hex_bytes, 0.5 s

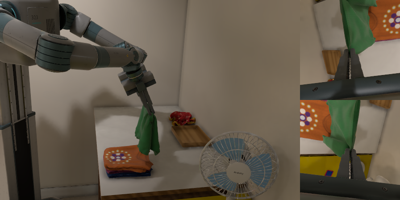R 27 438 1165, 40 91 14, 89 -42 19, 4. L -4 438 1310, 43 90 4, -88 43 -21, 5. Base. Camera 1539, 2 32 95, 100 -5 0

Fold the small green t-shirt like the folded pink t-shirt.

80E7D2896800800800FFF7DB831885800800800FD3800800800
